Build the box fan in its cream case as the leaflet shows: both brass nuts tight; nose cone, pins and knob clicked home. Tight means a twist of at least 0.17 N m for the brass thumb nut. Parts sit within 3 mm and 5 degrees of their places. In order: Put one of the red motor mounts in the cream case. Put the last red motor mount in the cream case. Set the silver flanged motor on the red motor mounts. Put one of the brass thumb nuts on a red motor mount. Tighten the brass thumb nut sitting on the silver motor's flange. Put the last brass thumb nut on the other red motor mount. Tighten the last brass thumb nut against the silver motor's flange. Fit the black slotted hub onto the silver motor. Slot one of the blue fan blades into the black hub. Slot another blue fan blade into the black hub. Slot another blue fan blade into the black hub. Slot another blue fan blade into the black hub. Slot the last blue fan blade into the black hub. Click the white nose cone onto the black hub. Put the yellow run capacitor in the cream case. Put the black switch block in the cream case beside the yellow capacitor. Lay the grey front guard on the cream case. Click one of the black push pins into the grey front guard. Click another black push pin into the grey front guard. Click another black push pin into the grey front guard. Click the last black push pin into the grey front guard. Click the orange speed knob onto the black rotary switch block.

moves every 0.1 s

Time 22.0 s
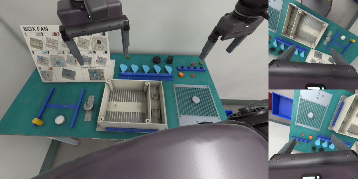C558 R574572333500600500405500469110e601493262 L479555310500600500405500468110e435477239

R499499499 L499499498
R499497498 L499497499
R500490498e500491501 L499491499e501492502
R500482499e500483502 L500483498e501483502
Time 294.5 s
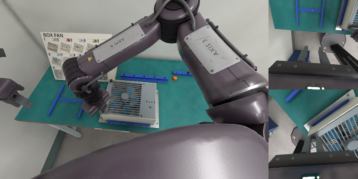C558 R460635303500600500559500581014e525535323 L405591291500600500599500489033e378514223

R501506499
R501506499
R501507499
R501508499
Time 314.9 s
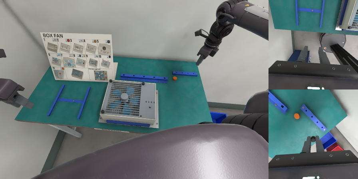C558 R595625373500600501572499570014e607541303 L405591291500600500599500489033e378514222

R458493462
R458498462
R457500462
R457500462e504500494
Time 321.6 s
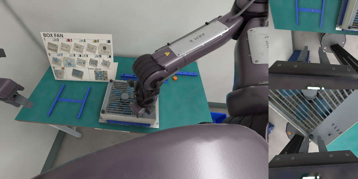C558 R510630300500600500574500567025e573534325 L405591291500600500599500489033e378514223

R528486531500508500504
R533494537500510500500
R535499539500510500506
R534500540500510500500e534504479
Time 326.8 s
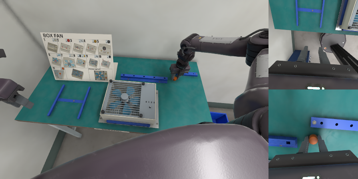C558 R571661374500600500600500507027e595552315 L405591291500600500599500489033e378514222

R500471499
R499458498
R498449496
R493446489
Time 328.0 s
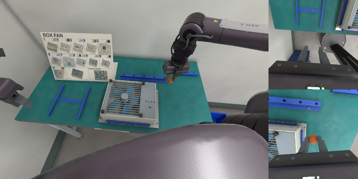C558 R547626342500600500600500507027e607540304 L405591291500600500599500489033e378514223

R466499454e487491511
R466500453
R466500454
R467500455
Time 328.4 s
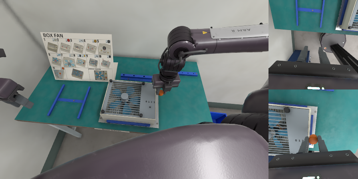C558 R532627322500600500600500507027e601537309 L405591291500600500599500489033e378514223

R469500458
R476503467
R484506478500501500500
R492506489
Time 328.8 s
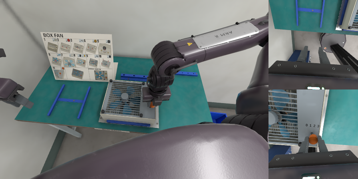C558 R521628308500600500600500507027e589536318 L405591291500600500599500489033e378514223

R498505496e495498503
Re498498501
hold
hold
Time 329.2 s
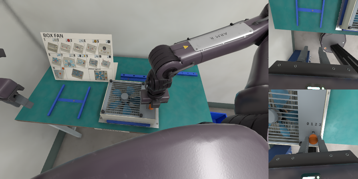C558 R520630307500600500600500506027e587536318 L405591291500600500599500489033e378514223

R501500500
hold
hold
R501501501
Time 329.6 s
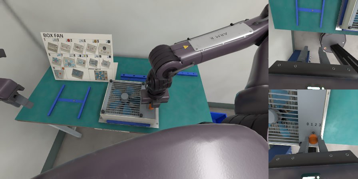C558 R520630307500600500600500506027e588536318 L405591291500600500599500489033e378514223

R501502503
R500503503
R500503503
R501503503
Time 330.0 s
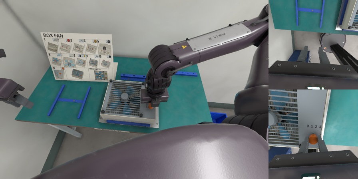C558 R520631309500600500600500506027e588536318 L405591291500600500599500489033e378514223

R501504503
R500504501
R500504499
R501505499
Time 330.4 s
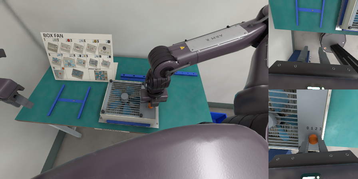C558 R520633309500600500600500506027e587538319 L405591291500600500599500489033e378514223

R501505499
R501505499
R501505499
R500504499
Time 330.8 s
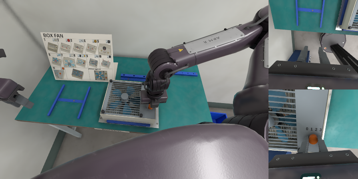C558 R520636309500600500600500506027e587539319 L405591291500600500599500489033e378514223

R500504499
R500505499
R500507499
R501509499
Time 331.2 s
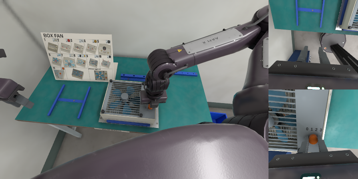C558 R520636310500600501600500506027e587539320 L405591292500600500599500489033e378514223

R501510499
R501500500
hold
hold
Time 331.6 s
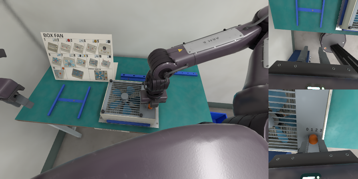C558 R520636310500600500600500506027e587539319 L405591292500600500599500489033e378514223

hold
hold
hold
R501498499
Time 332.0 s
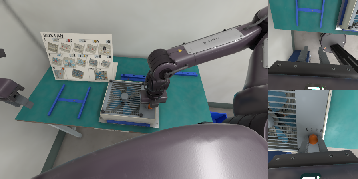C558 R520636310500600500600500506027e587539319 L405591291500600500599500489033e378514223

R501495499
R500494499
R500495499
hold
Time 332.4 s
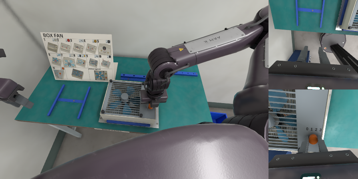C558 R520635309500600500600500506027e587539319 L405591291500600500599500489033e378514222

hold
hold
R500501499
R500504499500499500510
hold
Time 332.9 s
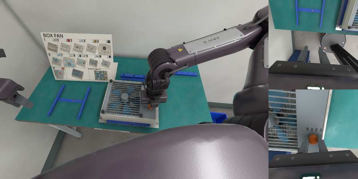C558 R520635310500600500600500507027e587539319 L405591291500600500599500489033e378514223

R501501499
hold
R501498499
R501487499
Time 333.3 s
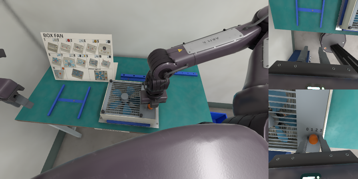C558 R520636310500600500600500507037e587539319 L405591291500600500599500489033e378514223

R501475499e504486495
R501462499e504471492
R500455498e503460488
R500461498e503467488
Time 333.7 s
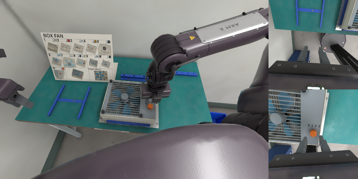C558 R520620309500600501600500507037e589528315 L405591291500600500599500489033e378514223

R501472499500500500540e503478489
R501482500499501500540
R501491500499500500540
R501496500500500500540
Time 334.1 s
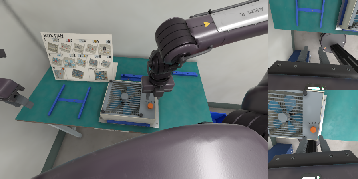C558 R520612310500600500600500507037e591521312 L405591291500600500599500489033e378514223

R500498499500500500540
R500500499500500500535
hold
hold
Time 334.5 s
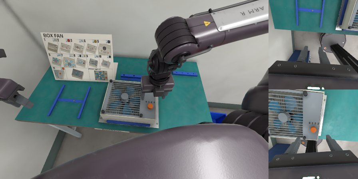C558 R520611310500600500600500507080e591521312 L405591291500600500599500489033e378514223

R501499499
hold
hold
hold
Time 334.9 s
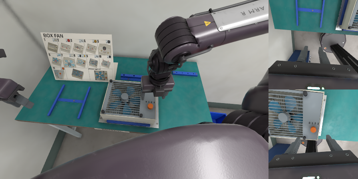C558 R520611310500600500600500507080e591521312 L405591291500600500599500489033e378514223

hold
hold
R501500499
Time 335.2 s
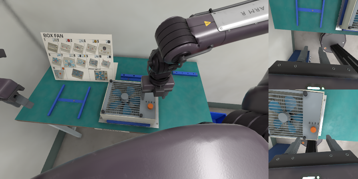C558 R520611310500600500600500507080e591521312 L405591291500600500599500489033e378514223

hold
R501500499
hold
hold
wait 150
done
